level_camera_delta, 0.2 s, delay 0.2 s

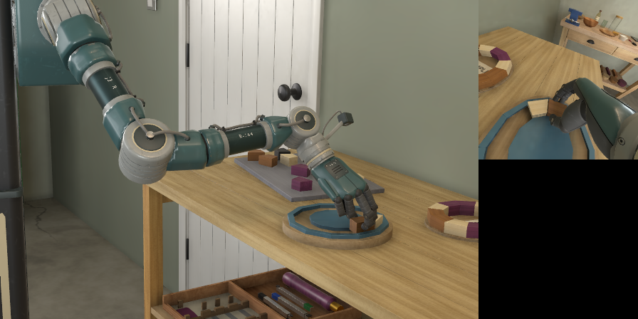R 254 518 1521, 32 93 17, 50 -1 -87, 27, tips 15 26 124, 24 67 125, 6 68 125, -10 42 56, -22 42 51. Base. Camera 565, 0 25 97, 100 -2 0

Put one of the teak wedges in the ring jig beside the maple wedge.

R500502499501500500487t500499500i500501500m500501500r500499500l500500500 B500500500
